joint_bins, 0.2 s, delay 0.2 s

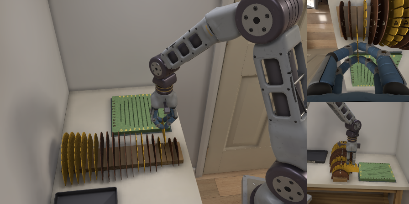R joints 30 21 117 1 43 -51, 705 -233 108, -1 2 -100, 94 34 0, 0, tips 18 -6 146, 18 7 145, -18 7 146, -18 -6 146. Torso joints 352. Base. Camera 566 536 854, 17 -75 -64, -97 -23 0

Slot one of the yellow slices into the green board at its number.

138 143 102 130 142 117 0 128 128 128 128 128 128 128 128 128 128 128 128 128 128 128 128
